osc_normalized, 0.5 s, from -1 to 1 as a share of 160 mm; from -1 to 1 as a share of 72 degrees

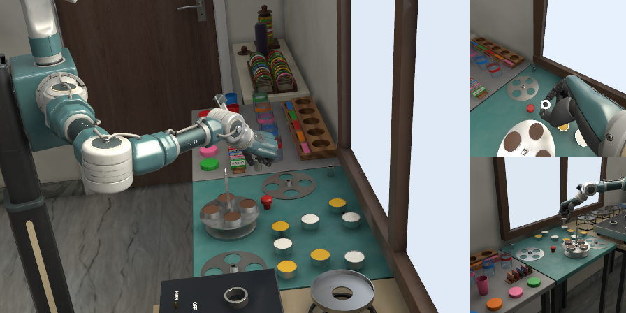R 506 -275 992, 2 46 -89, 100 -5 0, 7, tips 15 31 124, 16 61 125, 7 45 63, -10 42 56, -22 41 51. Base. Camera 23 -1631 1745, 26 85 -46, 94 -34 -9

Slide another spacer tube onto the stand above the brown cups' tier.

[-0.374, -0.004, 0.155, 0.003, -0.002, 0.191, 1.00, 0.000, 0.000, 0.000, 0.000, 0.000, 0.000, 0.000, 0.000, 0.000, 0.000, 0.000, 0.000, 0.000, 0.000, 0.000, 0.000, 0.000, 0.000]
